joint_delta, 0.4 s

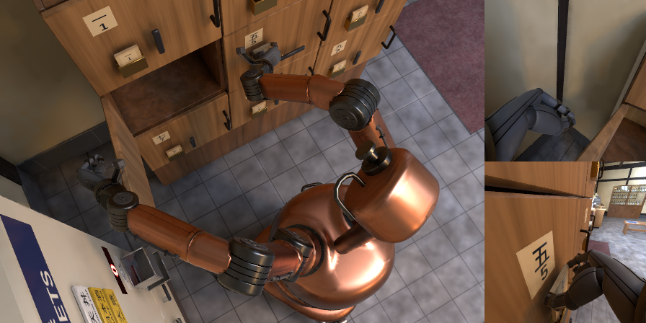R joints -35 45 -11 91 101 -65 -1, 609 -78 216, 74 -1 -67, -1 -100 0, 36, tips 13 6 105, 12 73 106, 5 37 53, -9 36 47. L joints 30 -5 -8 101 36 21 4, 458 487 374, 69 -37 -61, -47 -88 0, 0, tips 12 -35 104, 16 -44 106, 5 -37 58, -8 -35 51. Torso joints 24. Camera -31 324 1471, 27 -13 -95, -48 -88 -1

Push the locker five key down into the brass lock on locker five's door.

R502510498509494504512485t500519498i502481498m500500501r500500500 Lt500496499i500503499m500500500r500500500
